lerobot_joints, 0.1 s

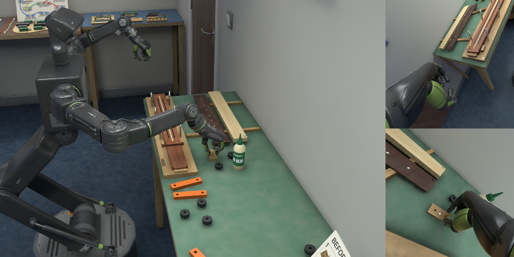R joints 86 58 -87 90 -113 59 -144, 588 -323 34, 0 -1 -100, 100 2 0, 6, tips 15 31 124, 16 62 125, 7 43 74, -10 40 66, -21 39 60. L joints 128 97 -103 107 106 -80 -21, 371 438 152, 0 0 -100, -84 55 0, 7, tips 17 -31 106, 18 -62 108, 6 -44 74, -10 -40 66, -22 -39 60. Torso joints 334. Base. Camera 271 -1687 916, 15 86 -48, 99 -17 0
{"right_j1.pos": 86.4, "right_j2.pos": 58.2, "right_j3.pos": -87.2, "right_j4.pos": 90.1, "right_j5.pos": -113.1, "right_j6.pos": 58.6, "right_j7.pos": -143.6, "right_grip.pos": 7, "right_thumb_x.pos": 15.1, "right_thumb_y.pos": 31.4, "right_thumb_z.pos": 124.1, "right_index_x.pos": 15.5, "right_index_y.pos": 62.2, "right_index_z.pos": 125.2, "right_middle_x.pos": 6.6, "right_middle_y.pos": 43.3, "right_middle_z.pos": 73.8, "right_ring_x.pos": -9.7, "right_ring_y.pos": 40.3, "right_ring_z.pos": 65.7, "right_little_x.pos": -21.1, "right_little_y.pos": 39.0, "right_little_z.pos": 59.7, "left_j1.pos": 127.9, "left_j2.pos": 97.3, "left_j3.pos": -103.3, "left_j4.pos": 106.9, "left_j5.pos": 106.2, "left_j6.pos": -80.1, "left_j7.pos": -20.7, "left_grip.pos": 7, "left_thumb_x.pos": 17.4, "left_thumb_y.pos": -31.3, "left_thumb_z.pos": 106.2, "left_index_x.pos": 17.8, "left_index_y.pos": -62.5, "left_index_z.pos": 107.8, "left_middle_x.pos": 6.5, "left_middle_y.pos": -43.9, "left_middle_z.pos": 73.9, "left_ring_x.pos": -10.0, "left_ring_y.pos": -40.1, "left_ring_z.pos": 65.8, "left_little_x.pos": -21.7, "left_little_y.pos": -38.6, "left_little_z.pos": 59.5, "t1.pos": 334.5, "forward.pos": 0.0, "left.pos": 0.0, "turn_left.pos": 0.0}

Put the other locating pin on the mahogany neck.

{"right_j1.pos": 86.4, "right_j2.pos": 58.2, "right_j3.pos": -87.1, "right_j4.pos": 90.1, "right_j5.pos": -113.1, "right_j6.pos": 58.6, "right_j7.pos": -143.6, "right_grip.pos": 3, "right_thumb_x.pos": 15.1, "right_thumb_y.pos": 35.4, "right_thumb_z.pos": 124.1, "right_index_x.pos": 15.5, "right_index_y.pos": 58.2, "right_index_z.pos": 125.1, "right_middle_x.pos": 6.5, "right_middle_y.pos": 43.5, "right_middle_z.pos": 73.9, "right_ring_x.pos": -9.7, "right_ring_y.pos": 40.4, "right_ring_z.pos": 65.6, "right_little_x.pos": -20.9, "right_little_y.pos": 38.9, "right_little_z.pos": 59.7, "left_j1.pos": 127.9, "left_j2.pos": 97.3, "left_j3.pos": -103.3, "left_j4.pos": 106.9, "left_j5.pos": 106.2, "left_j6.pos": -80.1, "left_j7.pos": -20.7, "left_grip.pos": 7, "left_thumb_x.pos": 17.3, "left_thumb_y.pos": -31.3, "left_thumb_z.pos": 106.1, "left_index_x.pos": 18.5, "left_index_y.pos": -62.6, "left_index_z.pos": 107.8, "left_middle_x.pos": 6.5, "left_middle_y.pos": -44.0, "left_middle_z.pos": 74.1, "left_ring_x.pos": -10.0, "left_ring_y.pos": -40.0, "left_ring_z.pos": 65.8, "left_little_x.pos": -21.2, "left_little_y.pos": -38.7, "left_little_z.pos": 58.9, "t1.pos": 334.5, "forward.pos": 0.0, "left.pos": 0.1, "turn_left.pos": 0.0}
